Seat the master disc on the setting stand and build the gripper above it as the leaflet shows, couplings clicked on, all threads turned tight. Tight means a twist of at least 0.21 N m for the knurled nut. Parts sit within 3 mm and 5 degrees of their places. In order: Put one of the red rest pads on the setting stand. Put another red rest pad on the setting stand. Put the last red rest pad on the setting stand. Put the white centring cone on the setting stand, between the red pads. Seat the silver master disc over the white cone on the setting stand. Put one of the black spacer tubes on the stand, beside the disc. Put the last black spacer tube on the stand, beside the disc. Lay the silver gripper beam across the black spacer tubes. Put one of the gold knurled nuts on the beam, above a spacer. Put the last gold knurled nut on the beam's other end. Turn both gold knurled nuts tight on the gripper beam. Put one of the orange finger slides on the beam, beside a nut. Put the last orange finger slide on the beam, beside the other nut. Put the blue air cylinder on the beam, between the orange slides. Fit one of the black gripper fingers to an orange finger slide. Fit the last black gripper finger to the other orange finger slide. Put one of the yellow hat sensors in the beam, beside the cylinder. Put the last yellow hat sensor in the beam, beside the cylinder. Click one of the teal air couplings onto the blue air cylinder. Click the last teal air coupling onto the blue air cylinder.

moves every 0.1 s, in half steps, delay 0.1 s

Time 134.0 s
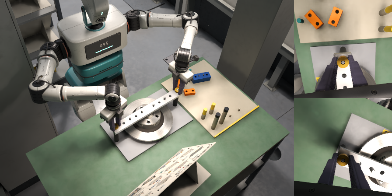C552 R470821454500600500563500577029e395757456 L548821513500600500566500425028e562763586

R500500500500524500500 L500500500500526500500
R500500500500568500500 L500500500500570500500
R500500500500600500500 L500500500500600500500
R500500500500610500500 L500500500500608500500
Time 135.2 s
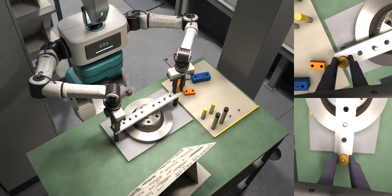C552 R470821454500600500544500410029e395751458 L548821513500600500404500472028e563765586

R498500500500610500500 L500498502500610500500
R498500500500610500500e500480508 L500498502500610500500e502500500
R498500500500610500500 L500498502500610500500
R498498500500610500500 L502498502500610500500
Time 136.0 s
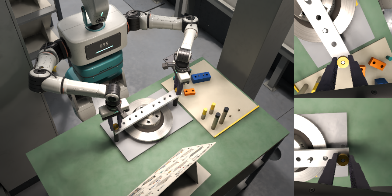C552 R470821454500600500406500465029e396744461 L548821513500600500481500598028e563768585

R498498502500610500500 L502498500500610500500
R500498502500610500500 L502498500500610498500
R500498502500610500500 L502498500498610498500
R500498502500610500500e507474516 L502498500500610500500
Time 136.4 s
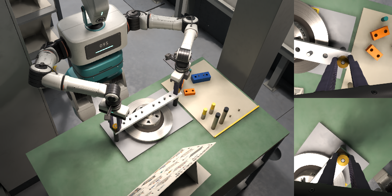C552 R470821454500600500411500546029e396740463 L548821513500600500560500580028e563768585

R500498502500610500500 L502498500500610500500
R500498502500610500500 L502498500498610500500e500496502
R500498502500586500500 L502498500498584500500
R500498502500542500500 L500498500498540500500
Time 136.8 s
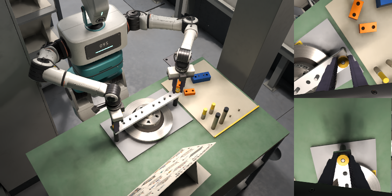C552 R470821454500600500472500596029e398735466 L548821513500600501599500511028e563769585

hold
hold
R500498500500498500513 L500498500500500500513
hold
hold
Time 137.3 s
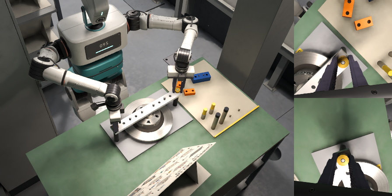C552 R470821454500600500482500598029e398734466 L548821513500600500600500502028e563769585

hold
R500500500500494500500 L500500500500494500500
R500500500500458500500 L500500500500458500500
R500500500500418500500 L500500500500418500500
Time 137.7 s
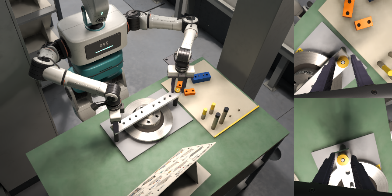C552 R470821454500600500480500598042e398734466 L548821513500600500600500503041e563769585

R500500500500400500500 L500500500500400500500
R500500500500398500500 L500500500500398500500
R500502500500398500500 L500500500500398500500
R500500500500398500500 L500500500500398500500
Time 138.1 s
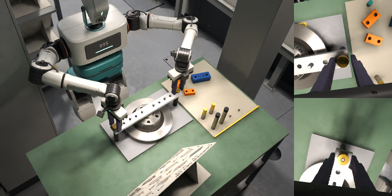C552 R470821454500600500423500563042e397738463 L548821513500600500575500566041e563769585

R500500500500398500500e498514494 L500500500500398500500e500490502
R500500500500398500500 L500500500500398500500
R500500500500398500500 L500500500500398500500
R500500500500398500500 L500500500500398500500
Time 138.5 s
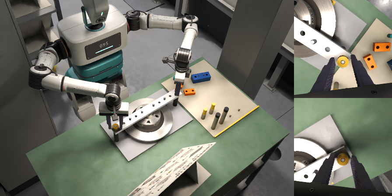C552 R470821454500600500400500491042e396742462 L548821513500600500508500600041e563767585

R500500500500398500500 L500500500500398500500
R500500500500398500500 L500500500500398500500
R500500500500398500500e498512494 L500500500500398500500
R500500500500398500500 L500500500498398500500
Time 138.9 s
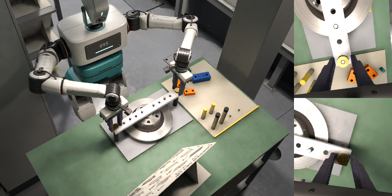C552 R470821454500600500435500424042e395747460 L548821513500600500436500577041e563767585

R500500500500398500500 L500500500498398500500e500492506
R500502500500398500500 L500500500500398500500
R500502500500398500500 L500500500500398500500
R500500500500398500500e500508498 L500500500500398500500
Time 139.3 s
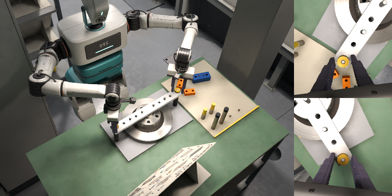C552 R470821454500600500507500400042e395750458 L548821513500600500400500510041e563766585

R500500500500398500500 L500500500500398500500
R500498500500398500500 L500500500500398500500e500494504
R500500500500398502500 L500500500500398500500
R500500500500398502500 L500500500500398500500
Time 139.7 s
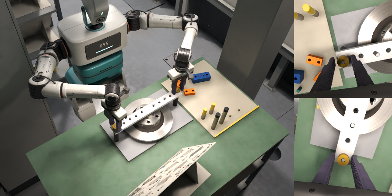C552 R470821454500600500575500434042e394752458 L548821513500600500422500437041e563765586

R500502502500398500500 L500500500500398500500
R500500500500398500500 L500500500500398500500e498488500
R500500500500398500500 L500500500500398500500
R500500500500398500500e500506498 L500498500500398500500
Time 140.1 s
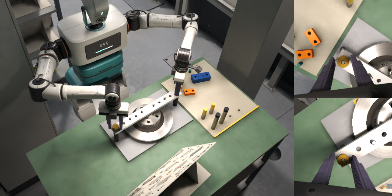C552 R470821454500600500600500505042e395755457 L548821513500600500488500401041e562764586

R500500500500398502500 L500500500500398500500
R500500500500406502500 L500500500500404500500
R500500500500440500500 L500500500500440500500
hold
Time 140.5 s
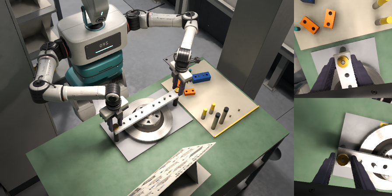C552 R470821455500600500570500572042e395757456 L548821513500600500559500420041e562763586

L500500500500498500500
R500500500500500500460 L500500500500500500460
R500500500500500500460 L500502500500500500460
R500500500500502500460 L500500500500500500460
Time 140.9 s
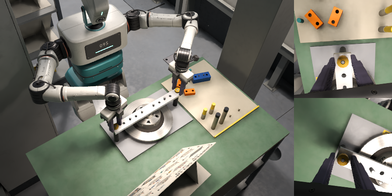C552 R470821454500600500562500578042e395758456 L548821513500600500567500425041e562763586

L500500500
R500500500500500500471
L500500500500500500490
R500500500500508500500 L500500500500508500490
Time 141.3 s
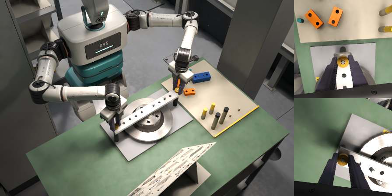C552 R470821454500600500563500578028e395758456 L548821513500600500567500425029e562763586

R500500500500546500500 L500500500500546500490
R500500500500588500500e500486504 L500500500500588500500
R500500500500606500500 L500500500500608500500
R500500500500608500500 L500500500500610500500
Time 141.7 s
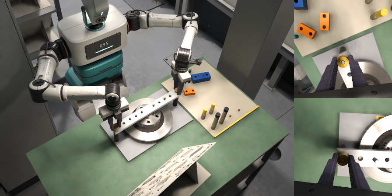C552 R470821454500600500590500543028e395756456 L548821513500600500528500404029e562763586

R500500500500610500500 L500500500500610500500
R500500500500610500500e500484504 L500500500500610500500e500500500
R500500500500610500500 L500500500500610500500
R500500500500610500500 L500500500500610500500
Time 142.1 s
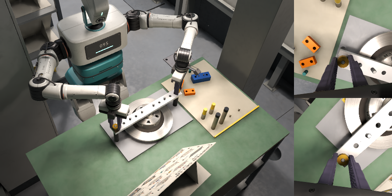C552 R470821454500600500593500463028e395754457 L548821513500600500448500415029e563765586

R498500500500610500500 L500500502500610500500
R498500500500610500500 L500500502500610500500
R498500500500610500500e500482506 L500500502500610500500
R498500500500610500500 L500500502500610500500
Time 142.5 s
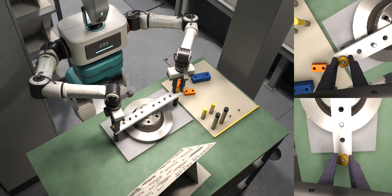C552 R470821454500600500535500406028e395751458 L548821513500600500402500482029e563766585

R498500500500610500500 L500500502500610500500e500498500
R498500500500610500500 L500498502500610500500
R498500500500610500500 L500498502500610500500
R498500502498610500500 L502498502500610500500
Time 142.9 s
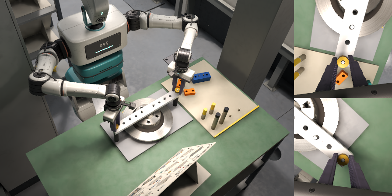C552 R470821454500600500454500411028e395748459 L548821513500600500420500560029e563766585

R498500502498612500500e502478510 L502498502500610500500
R498500502500610500500 L502498502500610500500
R498498502500610500500 L502498500500610500500
R498498502500610500500 L502498500500610500500e500498502
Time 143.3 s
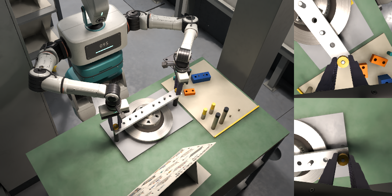C552 R470821454500600500403500475028e396744461 L548821513500600500491500600029e563768585

R498498502500610500500e504476512 L502498500500610500500
R500498502500610500500 L502498500500610500500
R500498502500610500500 L502498500498610500500
R500498502500610500500 L502498500498610500500
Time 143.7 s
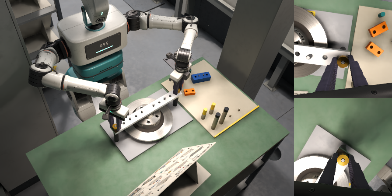C552 R470821454500600500416500555028e397740463 L548821513500600500568500573029e563768585

R500498502500610500500e507474516 L502498500500610500500
R500498502500602500500 L500498500500602500500
R500498502500564500500 L500498500498564500500
hold
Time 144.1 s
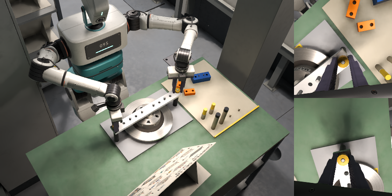C552 R470821454500600500477500597028e398735466 L548821513500600500600500506029e563769585

L500498500500504500500
hold
hold
R500498500500500500514 L500498500500500500513
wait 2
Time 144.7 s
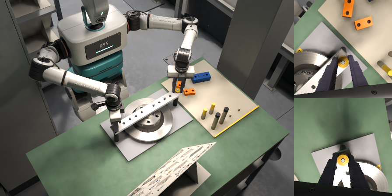C552 R470821454500600500481500598028e398734466 L548821513500600500600500502029e563770585

hold
R500500500 L500498500
hold
R500500500500492500500 L500500500500492500500
